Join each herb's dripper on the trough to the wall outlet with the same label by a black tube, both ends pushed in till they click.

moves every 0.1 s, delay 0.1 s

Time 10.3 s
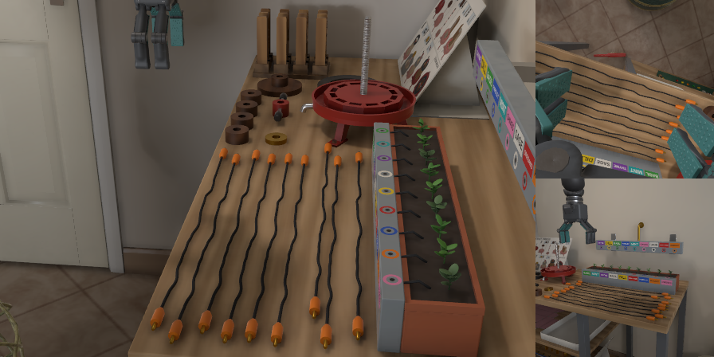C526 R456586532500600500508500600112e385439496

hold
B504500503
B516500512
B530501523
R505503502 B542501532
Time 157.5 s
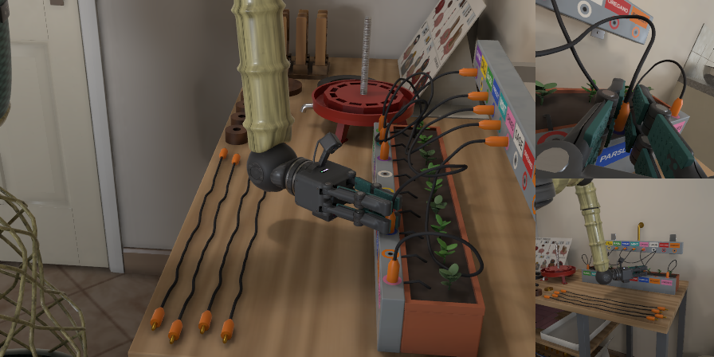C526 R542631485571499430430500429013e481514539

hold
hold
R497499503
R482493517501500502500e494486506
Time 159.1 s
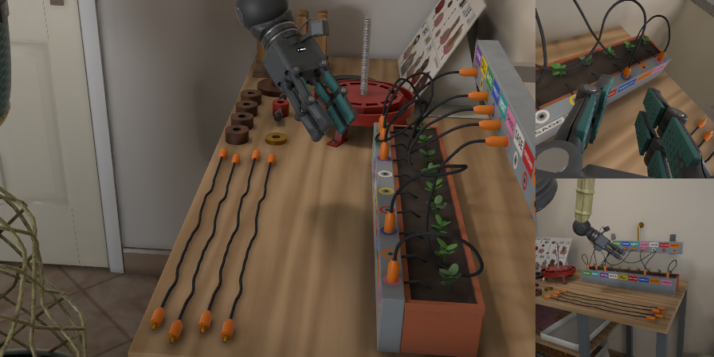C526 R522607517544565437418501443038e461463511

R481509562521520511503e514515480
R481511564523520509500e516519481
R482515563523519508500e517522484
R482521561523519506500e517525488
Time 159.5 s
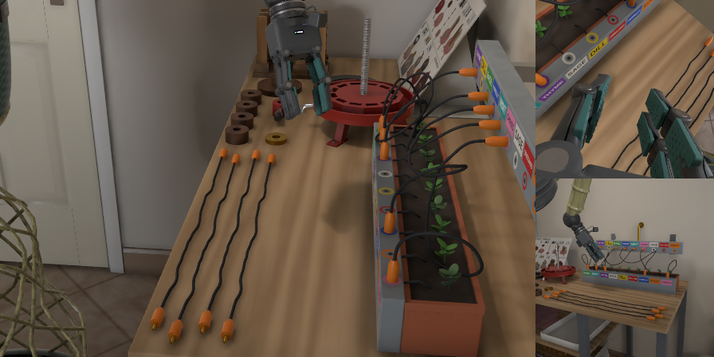C526 R514611543516586452405501469044e466469504

R482527559523518504500e518528492
R483533557522517502500e518529497
R485535553520517501500e517529502
R487532544517514501500
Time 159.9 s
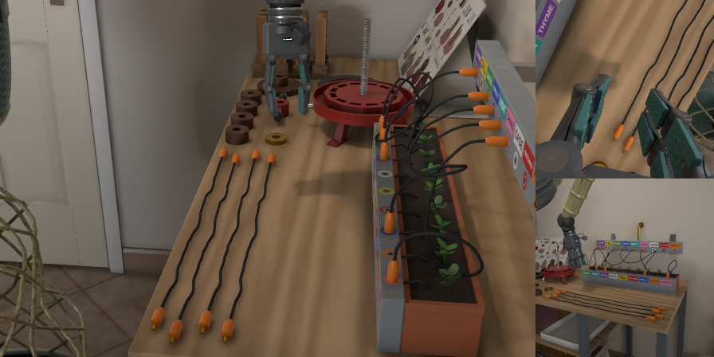C526 R507622569502598480400501495044e473480502

R491526533514510500500
R494515519508506499500
hold
hold
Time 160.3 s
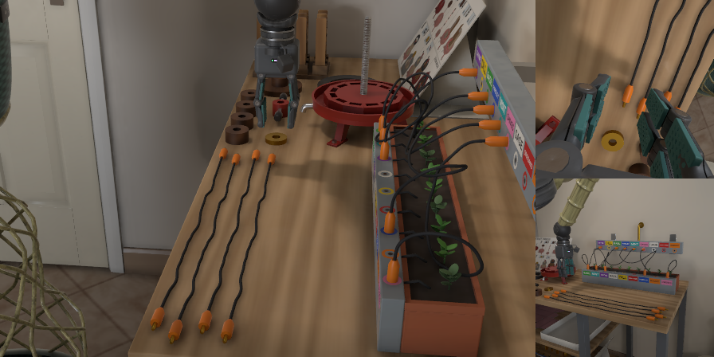C526 R503632583500600498401500511044e477487505

R500501500501500500500
R501501500
R500503500500500500486
R497517501500500500500
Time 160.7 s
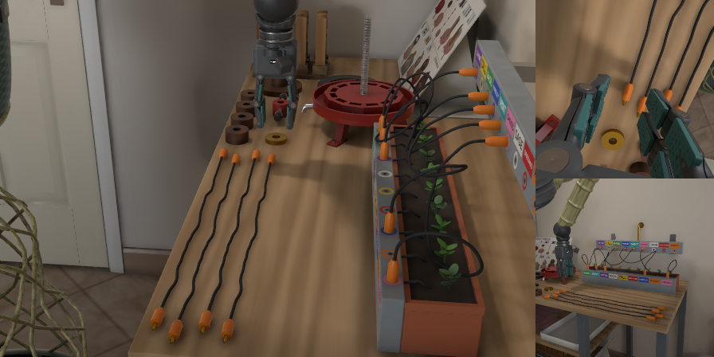C526 R503632583500600499401500511044e477488505

R494532501501500500479e509519510
R495541500
R496540499
R497531500
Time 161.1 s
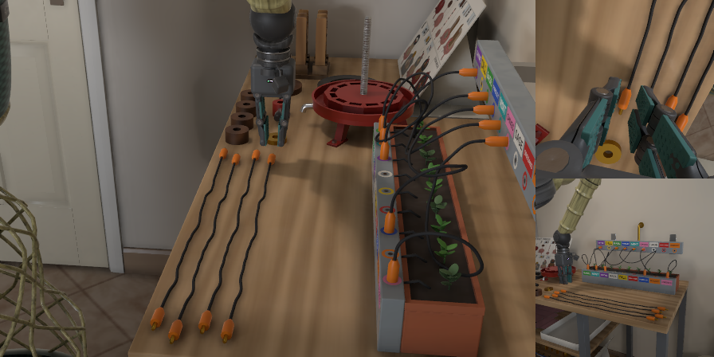C526 R501644583500600500401500511021e480494509

R498520501
R499513500
R500509499
R500506500
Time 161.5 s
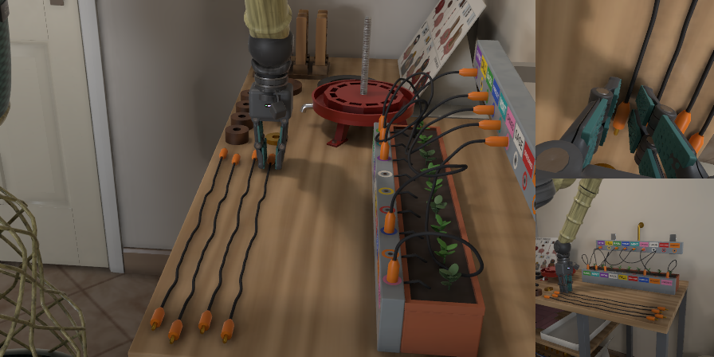C526 R500654583500600500401500511021e482500514

R500503501
R500503501e502505496
R500503501500500501479e502505496
Re501503499
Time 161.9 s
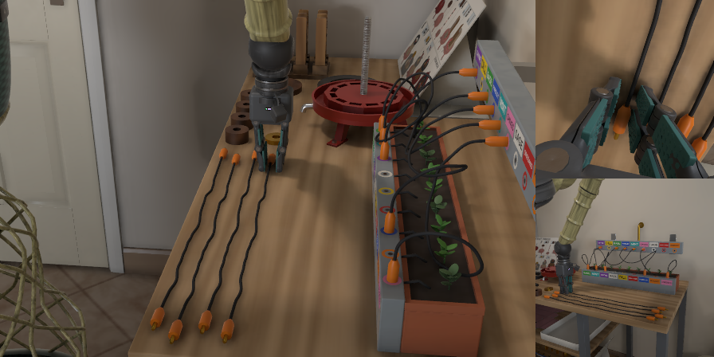C526 R500655583500600500401500511021e482502513

R499503501500500500500
hold
hold
hold
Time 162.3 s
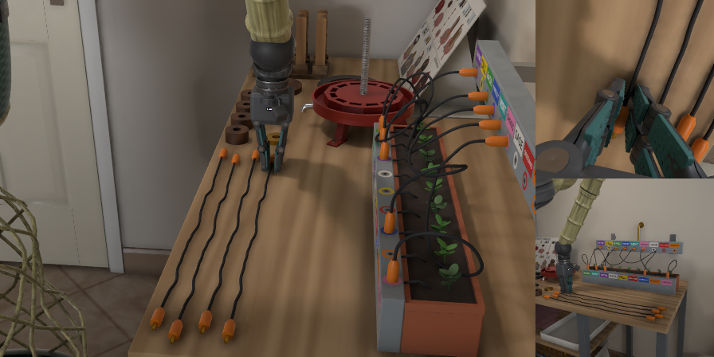C526 R501656583500600501401500512013e482502513

hold
hold
R505489497500503500500
R513473493500507500500
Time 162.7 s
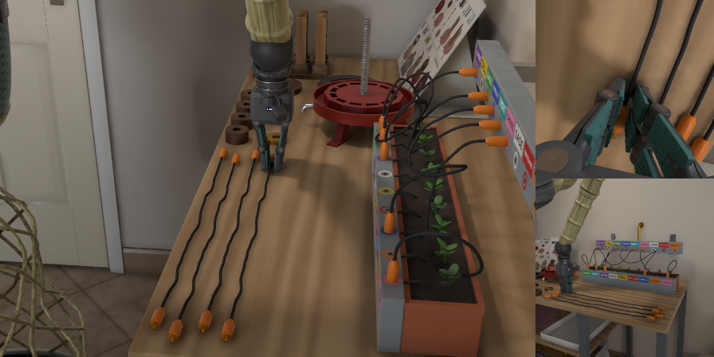C526 R501656583500600501401500512013e482502513

R522456489500510500500e493477471
R527447487500512500500e491475466
R530443486500513501500e489474467
R531444485500514501500e487474472
